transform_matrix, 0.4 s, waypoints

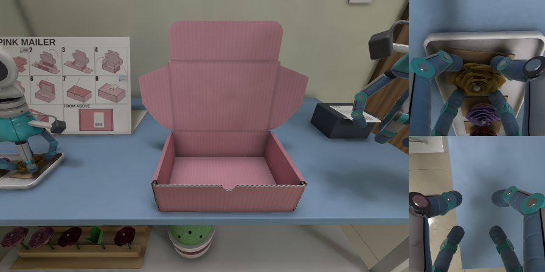R 397 -280 154, 4 12 -99, 69 -72 -6, 45, tips 0 -29 123, 29 0 123, 0 29 123, -29 0 123. L 473 401 28, 0 18 -98, -71 -70 -13, 42, tips 0 28 122, 28 0 123, 0 -28 123, -28 0 123. Base. Head 0 32. Camera 166 0 286, 85 0 -53, 0 -100 0
right matrix: 0.723 0.690 0.040 0.397 0.682 -0.721 0.125 -0.280 0.115 -0.063 -0.991 0.154; gripper: 0.045; thumb: 0.000 -0.029 0.123; index: 0.029 0.000 0.123; middle: 0.000 0.029 0.123; ring: -0.029 0.000 0.123
left matrix: 0.707 -0.707 -0.003 0.473 -0.695 -0.695 0.184 0.401 -0.132 -0.128 -0.983 0.028; gripper: 0.042; thumb: 0.000 0.028 0.122; index: 0.028 0.000 0.123; middle: 0.000 -0.028 0.123; ring: -0.028 0.000 0.123
base: 0.000 0.000 0.000
head: -0.001 0.557

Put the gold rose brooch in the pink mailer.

right thumb: 0.000 -0.029 0.124; index: 0.029 0.000 0.124; middle: 0.000 0.029 0.124; ring: -0.029 0.000 0.124
left matrix: 0.707 -0.707 -0.002 0.474 -0.695 -0.696 0.182 0.401 -0.130 -0.127 -0.983 0.052; gripper: 0.025; thumb: 0.000 0.018 0.119; index: 0.010 0.000 0.117; middle: 0.000 -0.012 0.117; ring: -0.012 0.000 0.117
base: 0.000 0.000 0.001
